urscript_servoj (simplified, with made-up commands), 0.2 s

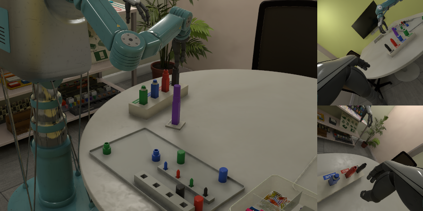R joints -23 59 29 122 77 -66 -20, 361 -392 210, 1 0 -100, 84 54 1, 37, tips 16 21 125, 21 73 125, 4 73 125. L joints 67 24 -52 58 100 -69 -63, 586 97 234, 4 -26 -97, -15 95 -26, 96, tips 15 12 123, 21 -106 124, 4 -106 125. Torso joints 352. Base. Camera -721 -1360 747, 64 63 -45, 71 -70 2
right: servoj([-0.4032, 1.0248, 0.5020, 2.1337, 1.3428, -1.1475, -0.3457])
right: rq_move(157)
right: set_thumb([0.016, 0.021, 0.125])
right: set_index([0.021, 0.073, 0.125])
right: set_middle([0.004, 0.073, 0.125])
left: servoj([1.1730, 0.4164, -0.9149, 1.0202, 1.7514, -1.1982, -1.1050])
left: rq_move(0)
left: set_thumb([0.015, 0.012, 0.123])
left: set_index([0.021, -0.106, 0.124])
left: set_middle([0.004, -0.106, 0.125])
set_torso([0.352])
set_base([0.000, 0.000, 0.0000])

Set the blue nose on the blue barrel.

right: servoj([-0.5654, 0.9080, 0.7742, 2.0894, 1.4742, -1.2751, -0.5992])
right: set_thumb([0.015, 0.021, 0.125])
right: set_index([0.021, 0.072, 0.125])
left: servoj([1.1856, 0.4088, -0.9123, 0.9796, 1.7543, -1.2090, -1.1291])
set_base([0.000, 0.000, -0.0001])
